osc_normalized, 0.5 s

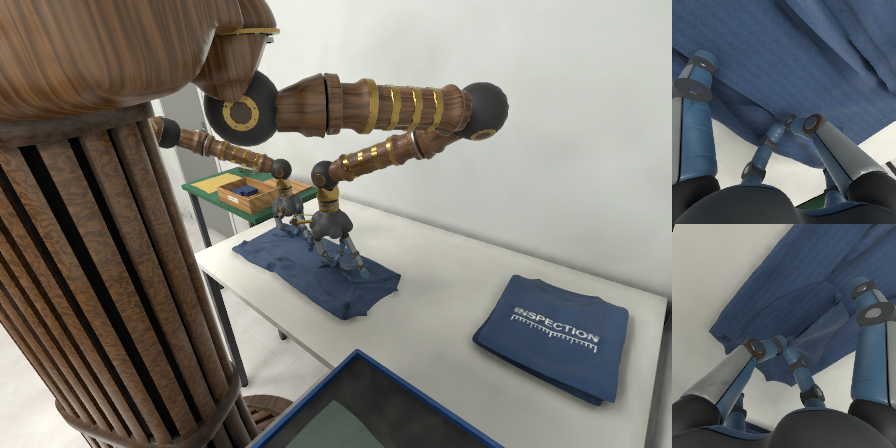R 396 -255 103, 0 0 -100, 90 -45 0, 0, tips 0 -8 180, 115 0 177, 0 11 180, -127 0 173. L 655 21 25, 2 -1 -100, -85 53 -3, 0, tips 0 6 179, 119 0 176, 0 -13 178, -116 0 177. Base. Camera -422 -579 694, 83 31 -47, 31 -95 -8

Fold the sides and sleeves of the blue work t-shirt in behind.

[0.000, 0.000, 0.000, 0.000, 0.000, 0.000, 1.00, 0.000, 0.000, 0.000, 0.000, 0.000, 0.000, 0.000, 0.000, 0.000, 0.000, 0.000, 0.000, -0.009, 0.014, 0.087, 0.000, 0.001, -0.014, 1.00, 0.000, 0.000, 0.000, -0.006, 0.000, 0.002, 0.000, 0.000, 0.000, 0.000, 0.000, 0.000, 0.000, 0.000, 0.000]
